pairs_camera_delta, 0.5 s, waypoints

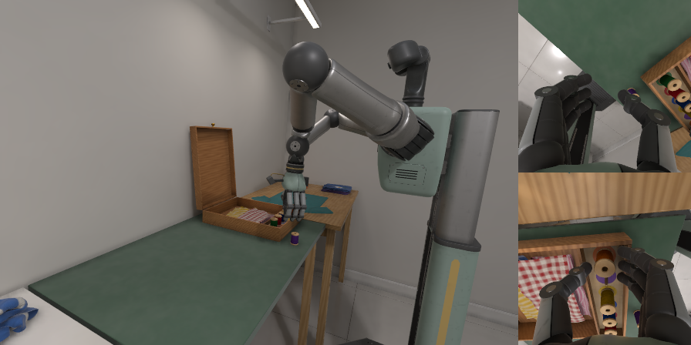R 166 166 1254, -5 99 16, 89 12 -43, 39, tips 0 -29 146, 23 27 147, 0 28 147, -23 26 147. L 104 142 867, -10 98 15, -25 -17 95, 40, tips 0 29 145, 23 -27 146, 0 -28 146, -23 -28 147. Base. Camera 437, 5 -99 -16

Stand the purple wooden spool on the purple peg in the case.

R: position x=+1 y=-15 z=-2 grip=+1 thumb thumb_x=+0 thumb_y=-1 thumb_z=-1 index index_x=+0 index_y=+1 index_z=+0 middle middle_x=+0 middle_y=-1 middle_z=+0 ring ring_x=+0 ring_y=+1 ring_z=+0 | L: position x=+4 y=+0 z=+12 rotation rx=-0.2 ry=-0.4 rz=-0.6 grip=+1 thumb thumb_x=+0 thumb_y=+1 thumb_z=+0 index index_x=+0 index_y=+1 index_z=+0 middle middle_x=+0 middle_y=+1 middle_z=+0 ring ring_x=+0 ring_y=+1 ring_z=+0 | base forward=+0 left=+0 turn_left=+0.0
